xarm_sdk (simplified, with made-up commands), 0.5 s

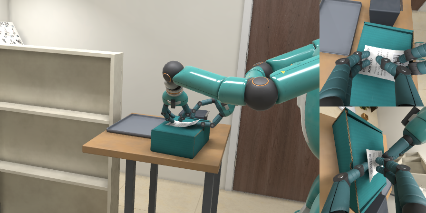R 491 201 108, 78 32 -54, 59 -5 81, 14, tips 0 -17 145, 12 14 146, -12 15 146. L 567 204 103, 10 -58 -81, -99 -15 -1, 12, tips 0 15 145, 12 -14 147, -12 -13 146. Base. Camera 181 1439 447, 34 -91 -23, -93 -36 5
right.set_servo_cartesian([491.5, 200.6, 108.0, 124.0, -13.1, 103.4])
right.set_gripper_position(94)
right.move_thumb(0.0, -16.6, 144.6)
right.move_index(11.5, 14.2, 146.2)
right.move_middle(-11.5, 14.6, 146.4)
left.set_servo_cartesian([567.1, 203.5, 102.8, -179.2, -36.1, -81.9])
left.set_gripper_position(80)
left.move_thumb(0.0, 15.4, 145.4)
left.move_index(11.5, -14.2, 146.7)
left.move_middle(-11.5, -12.9, 146.2)
base.move(0.0, 0.0, 0.0)

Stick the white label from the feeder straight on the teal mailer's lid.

right.set_servo_cartesian([493.0, 200.9, 109.8, 124.0, -13.1, 103.5])
right.set_gripper_position(131)
right.move_thumb(0.0, -21.2, 145.6)
right.move_index(11.5, 15.4, 146.2)
right.move_middle(-11.5, 15.4, 146.4)
left.set_servo_cartesian([565.9, 203.6, 96.8, -180.0, -35.9, -81.5])
left.set_gripper_position(101)
left.move_thumb(0.0, 15.6, 145.5)
left.move_index(11.5, -14.6, 146.8)
left.move_middle(-11.5, -18.9, 149.3)
base.move(-0.1, 0.0, 0.0)
